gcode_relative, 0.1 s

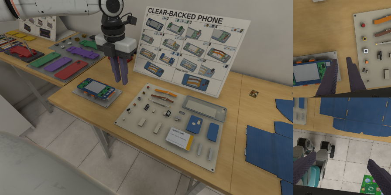R 279 -304 1199, 0 0 -100, 0 -100 0, 128. L 481 329 936, 0 0 -100, 0 -100 0, 22. Base. Head 28 46. Camera 141 38 1287, 61 33 -72, 47 -88 0

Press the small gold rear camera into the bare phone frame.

T2 G91 G1 X11.3 Y-18.9 Z-3.7
